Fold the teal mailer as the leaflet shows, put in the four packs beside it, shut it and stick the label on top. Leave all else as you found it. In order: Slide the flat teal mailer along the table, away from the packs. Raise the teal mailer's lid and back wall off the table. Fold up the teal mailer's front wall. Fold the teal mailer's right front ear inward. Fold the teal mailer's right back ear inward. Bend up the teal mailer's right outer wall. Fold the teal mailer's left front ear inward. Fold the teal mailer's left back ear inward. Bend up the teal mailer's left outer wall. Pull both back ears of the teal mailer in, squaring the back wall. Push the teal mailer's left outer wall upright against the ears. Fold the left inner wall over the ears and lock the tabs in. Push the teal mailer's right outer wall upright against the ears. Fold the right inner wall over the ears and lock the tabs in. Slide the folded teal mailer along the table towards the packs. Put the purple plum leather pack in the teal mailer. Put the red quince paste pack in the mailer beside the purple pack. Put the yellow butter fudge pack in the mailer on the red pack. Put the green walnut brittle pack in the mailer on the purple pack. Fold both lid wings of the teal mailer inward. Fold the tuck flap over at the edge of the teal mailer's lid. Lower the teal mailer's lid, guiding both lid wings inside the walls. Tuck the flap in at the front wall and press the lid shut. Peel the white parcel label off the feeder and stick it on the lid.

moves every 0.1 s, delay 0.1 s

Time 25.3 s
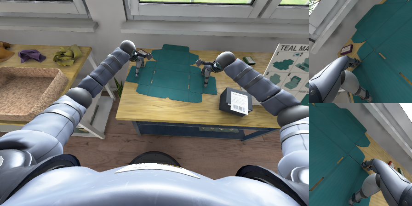C559 R579632370504600491515508598096t515488623i521607624m506608625r487607622l472604602e617585280 L477632392492599493472491404096t515512623i521394624m503392625r488393622l472396602e425594308 E503559

R490503466498504500500m499495501e511499486 L493502481498504500500m501505501
R490503465498503500500m499495501e511498486 L492503477498503500500
R489503464497503500500i501498501m499495501e509499487 L490503475499503500500
R489503464497503500500m499496501 L490503474498503501500m501504501
R489503466498502500500m499496501 L491503475498503501500
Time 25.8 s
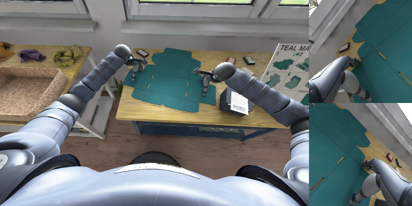C559 R574632354503600491521508597096t515488623i521607624m505607625r487607622l472604602e622584274 L473632383492599494466491406096t515512623i521394624m504393625r488393622l472396602e417597303 E503559

R491504472498502501500 L493503480
R494503480i500498500 L495503486498501500500
R497503489i500497500 L497503493
L498503497m500504500
R500504498498500500500i500496501
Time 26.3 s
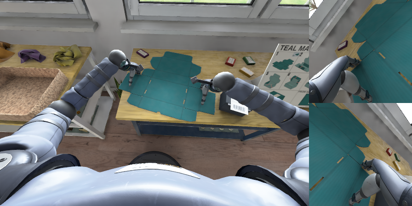C559 R570632342502600491524509597096t515488623i521606624m503606625r487607622l472604602e625585269 L470632374492599494464491407096t515512623i521394624m504393626r488393622l472396602e411599298 E503559

Ri500494502
Ri500492503
Ri500490503 Lm500503501 B499500500
Ri500489503 B491500503
Ri499488503m501499500 B476500508
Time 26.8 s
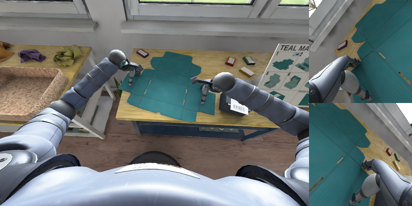C559 R570632342503600491524508597096t515488623i521604624m504604626r487607622l472604602e625584268 L470632374492599493463491407096t515512623i521394624m504393625r488393622l472396602e411599297 E503559

B461500512
Ri500487503m501500500 Li500501501 B452499515
Rm500501500 B451499516
R500505499m500502500 Lm500504501 B458499512
B472500506
